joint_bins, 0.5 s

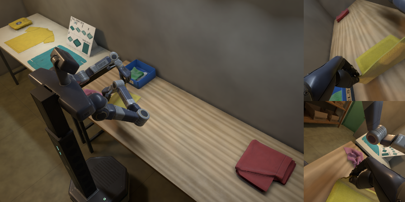R joints 23 56 -80 103 78 -67 -29, 336 84 918, -1 10 -99, -17 98 10, 0, tips 17 39 125, 23 51 126, 8 50 127, -13 47 121, -28 48 109. L joints 25 60 -48 65 69 -91 -54, 565 124 922, -2 10 -99, -17 98 10, 0, tips 15 -37 125, 22 -50 126, 4 -49 125, -13 -47 121, -28 -49 110. Torso joints 573. Base. Camera -460 -1228 2305, 50 52 -69, 68 -73 -6

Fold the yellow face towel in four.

166 108 123 134 143 127 89 0 128 128 128 128 128 128 128 128 128 128 128 128 128 128 128 104 137 121 115 116 133 144 0 128 128 128 128 128 128 128 128 128 128 128 128 128 128 128 128 128 128 128
